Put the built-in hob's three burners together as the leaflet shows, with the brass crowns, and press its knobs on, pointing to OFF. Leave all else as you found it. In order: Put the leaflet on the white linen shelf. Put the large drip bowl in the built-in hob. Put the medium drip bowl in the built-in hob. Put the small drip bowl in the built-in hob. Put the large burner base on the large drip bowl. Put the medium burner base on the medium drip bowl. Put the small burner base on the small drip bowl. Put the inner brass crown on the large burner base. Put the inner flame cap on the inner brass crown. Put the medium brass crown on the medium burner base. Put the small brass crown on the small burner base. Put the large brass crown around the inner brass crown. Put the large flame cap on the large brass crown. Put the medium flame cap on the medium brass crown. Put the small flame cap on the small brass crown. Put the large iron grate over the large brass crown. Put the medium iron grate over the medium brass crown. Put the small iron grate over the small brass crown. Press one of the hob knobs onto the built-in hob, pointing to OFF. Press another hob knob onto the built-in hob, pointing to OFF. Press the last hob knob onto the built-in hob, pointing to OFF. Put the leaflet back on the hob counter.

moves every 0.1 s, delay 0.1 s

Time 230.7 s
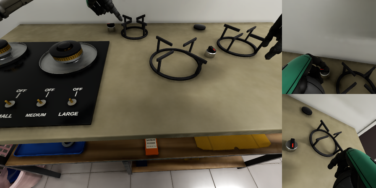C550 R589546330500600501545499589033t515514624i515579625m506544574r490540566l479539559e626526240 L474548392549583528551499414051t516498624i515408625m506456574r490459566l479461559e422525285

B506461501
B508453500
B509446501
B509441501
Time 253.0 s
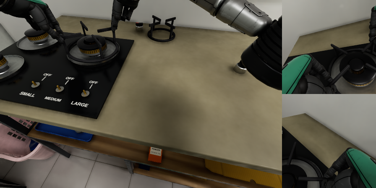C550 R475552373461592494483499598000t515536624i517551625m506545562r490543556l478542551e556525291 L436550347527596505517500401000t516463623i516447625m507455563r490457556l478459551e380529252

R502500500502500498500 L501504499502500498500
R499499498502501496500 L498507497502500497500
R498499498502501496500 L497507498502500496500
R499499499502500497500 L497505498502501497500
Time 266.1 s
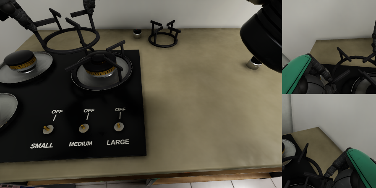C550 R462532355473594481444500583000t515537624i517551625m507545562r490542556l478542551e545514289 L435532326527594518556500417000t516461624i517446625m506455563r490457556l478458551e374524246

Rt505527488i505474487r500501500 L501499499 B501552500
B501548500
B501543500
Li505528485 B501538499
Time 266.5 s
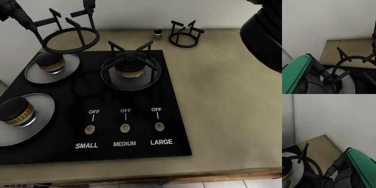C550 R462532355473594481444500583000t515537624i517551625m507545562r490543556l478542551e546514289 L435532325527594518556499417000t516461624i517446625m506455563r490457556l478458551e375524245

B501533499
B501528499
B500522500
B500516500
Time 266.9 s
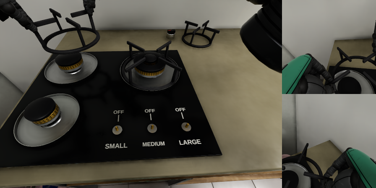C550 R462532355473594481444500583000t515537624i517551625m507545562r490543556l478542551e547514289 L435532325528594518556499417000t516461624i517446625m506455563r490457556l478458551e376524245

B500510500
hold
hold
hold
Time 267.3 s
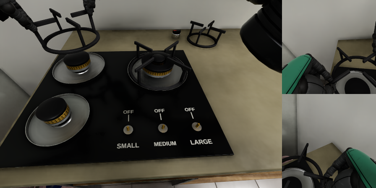C550 R462532355473594481444500583000t515537624i517551625m507545562r490543556l478542551e548514289 L435532325528594518556499417000t516461624i517446625m506455563r490457556l478458551e377524245

hold
hold
R499510496500499501500 L500508495499499502500
R499522492499498503500 L501518490499499503500
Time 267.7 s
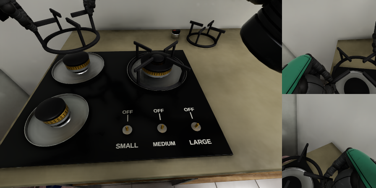C550 R462532355472594482444500583000t515537624i517551625m507545562r490543556l478542551e549516289 L435532325527595518557500418000t516461624i517446625m506455563r490457556l478458551e377524245

R499533489498498505500 L501528487499498505500
R498537488498498505500 L500532486498498505500
R498534491499498503500 L500530489
R499526496 L500523495499499501500
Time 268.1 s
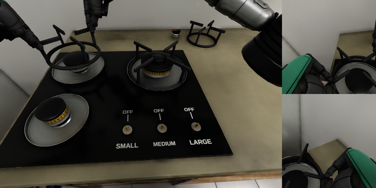C550 R460547350468592478442498581000t515537624i517551625m507545562r490543556l478542551e556526291 L435545320520596517559502419000t516461624i517446625m506455563r490457556l478458551e375527241

R502514501500500501500e505506500 L502514500
R504506503 L504507503
R503501502501500499500 L502505501502501499500
R500500499503500497500 L499506498504501497500
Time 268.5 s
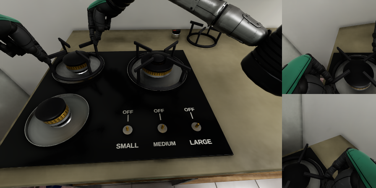C550 R461553350467592479441498581000t515537624i517551625m507545562r490543556l478542551e558528291 L436551320520597517560501420000t516461624i517446625m506455563r490457556l478458551e375528241

R497499497504500496500 L497507496504500496500
R497499497504500496500 L497506496503500497500
R499499498 L498503497502500498500
hold
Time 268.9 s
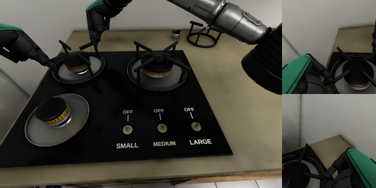C550 R460554350472594483441496581000t515537624i517551625m507545562r490543556l478542551e557527291 L435554320524595522560503420000t516461624i517446625m506455563r490457556l478458551e373529236

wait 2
Rt505521492i504480491 Lt500480492i503522490
Rt501507498i501493498 L500499500t500493498i501508497
R500498500t500499500i500501500 Lt500501500i500499500
Rt500499500i500501500 Lt500501500i499499500
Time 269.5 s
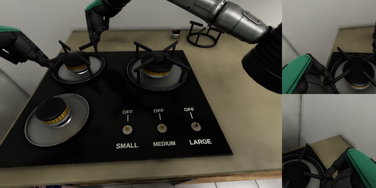C550 R460553350472594483441497581000t515536624i516552626m507545562r490543556l478542551e557527291 L435554320525594522560503420000t516462625i517445626m506455563r490457556l478458551e373529236

R500499499t500499500i500502500 Lt500502500i500499500
R501497499t501500499i500504500 L500498499t500502500i500498500
R503488499500501500500t501497499i499510499m500499502r500499501l500499501 L500489499t499505499i499495499m500500502r500501501l500501501
R508478501500503500500t501502499i499507499m500499504r500499502 L500481500500501501500t499509499i498490499m500499504r500501502l500500503
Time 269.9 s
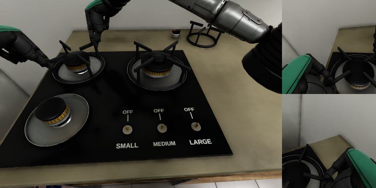C550 R461552350472594483441497581001t515532624i517552626m507545562r490543556l478542551e557526291 L435553319525594522560503420001t516464625i517443626m506455563r490457556l478458551e373529236

R523478504500508500500t500497500i499510498m500499505r500500503 L499477502498505503500t499508500i498492500m500501505r500502506l501502505
R540484508500513500500t500492500i499511500m500498504r500499503l501499505e532490496 L498479504495508506500m500502507r500501504l501501503
R551492510500516500500t500493501m500498504r500497504l501499504e541493493 L498487506494510508500r500501507l501502505
R555497511499517500500t500496501m500499504r500497504e540497491 L498495506494511509500m500501504r500501505
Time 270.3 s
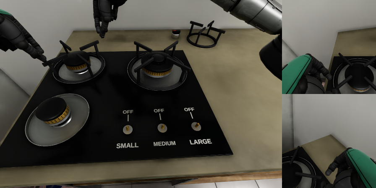C550 R473544352469594488453496588011t515528624i516565625m507543568r490542559l478540554e569522289 L434545320521597515552502415012t515473624i515434626m506456570r490459561l478460556e375527241

R554500510499517500500m500500502r500499504l500500502e538499489 L497499506494511509500
R553500510499517499500t500501500m500500502r500500502e534499488 L496500506494511509500m500500502l500500501
R554500511499518499500m500500502r500500502l500500502e532499487 L497500505495510509500m500500502r500500501
R554499511499518500500r500500502e530499486 L497499505496509509500e504495508
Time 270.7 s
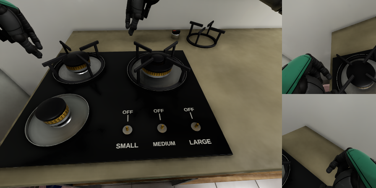C550 R496545357467594495478497597014t515526625i515568625m507542571r490540564l478540557e585522284 L432545323509599504538500407013t515473624i515434626m506457573r490460565l478461559e377527245

R554500510500517500500l500500502e528499485 L498499504497508508500
R554499510500517499500m500501501 L498498502498506505500
R554499511499518500500r500501501l501500501 L499500501499503503500
R553500511499518500500m499501501l501499501
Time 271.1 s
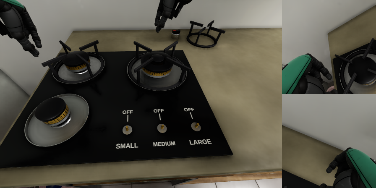C550 R523544363466594505508498600014t515526625i515568625m507543573r490540566l478540559e596522277 L431545324499600499527499404012t515473624i515434626m506457574r490460566l478461559e377525247

R553500511500517500500m499501501 L500500500500500500500
R554499511500517500500e516498487
R554499511499518500500e514497487
R553499511499518500500e510498491
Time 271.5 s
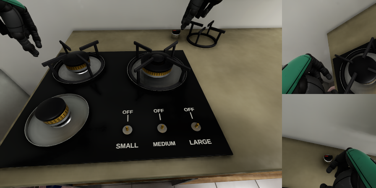C550 R543544367468594512530498595014t515526625i515568625m506543574r490540566l479539560e603522272 L431545324499600499527499404012t515473624i515434626m506457574r490460566l478461559e377525247

R552500511500518500500e510500490
R553500511500518500500e508500492
R552499511500517500500e505498495
R550500510500516500500
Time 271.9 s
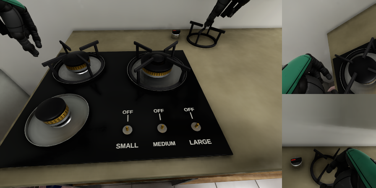C550 R566545372471594519554499584014t515526625i515568625m506543574r490540566l479539560e606522268 L431545324499600499527499404012t515473624i515434626m506457574r490460566l478461559e377525247

R540500508500513500500
R529500506500510500500
R515499503
R504499500500502499500
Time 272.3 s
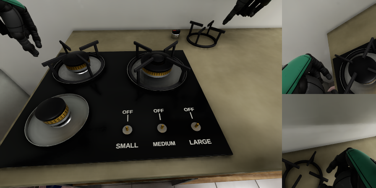C550 R582545376475594524568500573014t515526624i515568625m506543574r490540566l479539560e607522268 L431545324499600499527499404012t515473624i515434626m506457574r490460566l478461559e377525247

hold
R499500500
hold
hold
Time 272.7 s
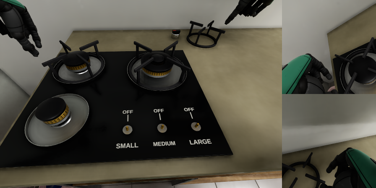C550 R583545376476594524568499573014t515526624i515568625m506543574r490540566l479539560e607522268 L431545324499600499527499404012t515473624i515434626m506457574r490460566l478461559e377525247

hold
R500500500 L501500500
hold
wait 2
R498510504500499500500
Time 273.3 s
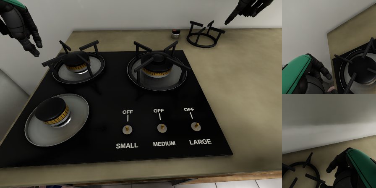C550 R583545376476594524568499573014t515526624i515568625m506543574r490540566l479539560e607522268 L431545324499600499527499404012t515473624i515434626m506457574r490460566l478461559e378525247

R497521508499498500500t500503500i500499500
R498527506t500505500i500497500
R499525502t500505500
R500515500t500505500i500496500
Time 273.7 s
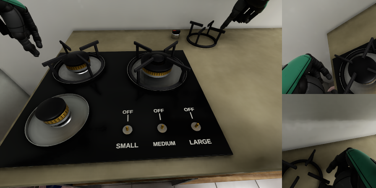C550 R582554378475594522567500574010t515530625i516566625m506543574r490540566l479539560e606526269 L431545324499600499527499404012t515473624i515434626m506457574r490460566l478461559e378525247

Rt500505500i500496500
Rt500504500i500496500
Rt500504500i500496500
Rt500505500i500496500
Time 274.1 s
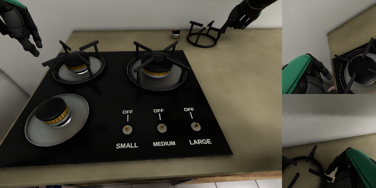C550 R582556378475594523567500574003t516535625i516562625m506543574r490540566l479539560e606526269 L431545324499600499527499404012t515473624i515434626m506457574r490460566l478461559e378525247

Ri500496500
Rt499505500i500496500
R500499499t499500499i500496500
R500499495501503500500i501495500
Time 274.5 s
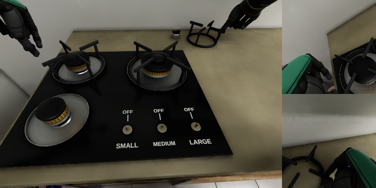C550 R582556378475594523567500574000t515539625i516558626m506543574r490540566l479539560e606526269 L431545324499600499527499404012t515473624i515434626m506457574r490460566l478461559e378525247

R500499489501507500500t501506498i501496498
R500500484500509500500t501513497i502490496m500500498r500500497l500501498e506496494
R500499483499509500500t502519494i503485493m501500497l501500497
R501499482499510500500i503483493r500500497l501500497
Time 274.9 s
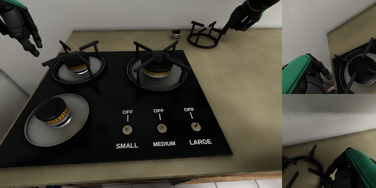C550 R582556373478594526574499567000t515541624i516557625m506544573r490540565l479539559e609525266 L431545324499600499527499404012t515473624i515434626m506457574r490460566l478461559e378525247

R501499481500510500500m500500497r500500497l501500497
R500499480500510500500m500500497
R500499479500510500500m500500497r500500497l500500498
R500499478500509500500m500500497r500500497l500500498
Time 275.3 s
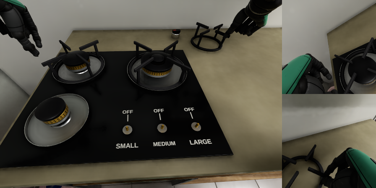C550 R582556365482594529583499555000t516542624i518557625m506544569r491540561l479539555e612525263 L431545324499600499527499404012t515473624i515434626m506457574r490460566l478461559e378525247

R501499476499509500500
R500500474499510500500m500500497r499501497l500501498
R500500474500510500500
R500500475500508500500m500500497l500501498
